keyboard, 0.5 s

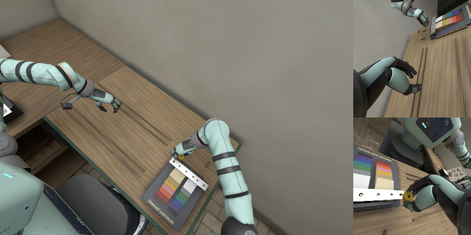R 91 632 202, 1 100 0, -98 1 -20, 17, tips 12 23 104, 21 54 106, 5 52 105. L -211 578 366, 0 100 0, -99 0 -12, 25, tips 13 -21 104, 20 -58 105, 5 -58 105. Base. Camera 1599, 10 85 51, 99 -11 0

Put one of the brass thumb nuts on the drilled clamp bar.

R> a17 f9 s7 q9 x15 index -1 -1 -1
